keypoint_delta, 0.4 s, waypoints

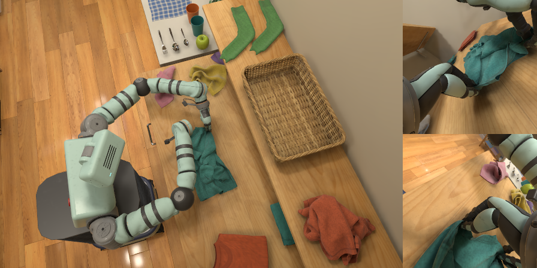R -147 1300 518, 6 97 -23, -28 24 93, 0, tips 13 32 105, 18 41 105, 6 39 106. L -16 1301 560, 9 97 -24, -37 26 89, 0, tips 13 -31 106, 19 -42 105, 6 -41 106. Base. Camera 2130, -3 93 38, 100 4 0

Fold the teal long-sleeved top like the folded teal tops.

R499502501501500500501500500t502524490i498484492m499491495 L499503502t503472488i497517492m498509495 B500500500
